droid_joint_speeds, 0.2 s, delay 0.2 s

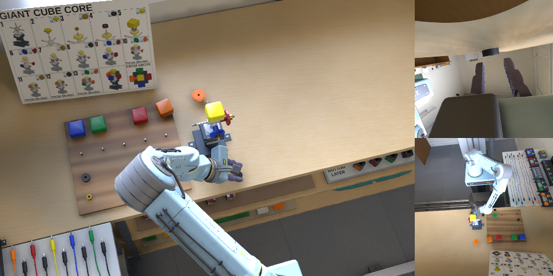R joints -37 69 -31 110 -37 48 -46, 458 -51 30, -23 -80 -56, 96 -28 0, 33. Torso joints 553. Base. Camera 82 234 1336, 36 -16 -92, -28 -96 6

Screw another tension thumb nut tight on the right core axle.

[0.02, 0.04, 0.01, -0.04, 0.00, 0.00, 0.01, 0.85, 0.000, 0.000, 0.000, 0.00]
